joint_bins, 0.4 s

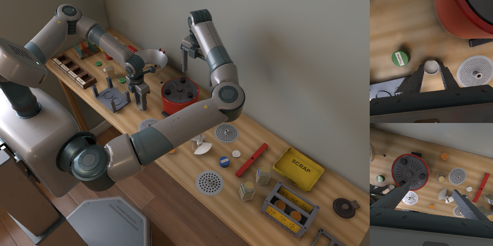R joints 99 28 -82 85 -83 103 -122, 664 -149 274, 0 0 -100, 0 -100 0, 128. L joints 96 27 -116 110 87 -67 73, 541 104 20, 0 0 -100, -17 -99 0, 45. Torso joints 724. Base. Camera -91 -701 1117, 48 40 -78, 63 -77 0

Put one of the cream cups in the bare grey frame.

128 128 128 128 128 128 128 255 155 135 138 137 157 114 121 81 128 128 128 128
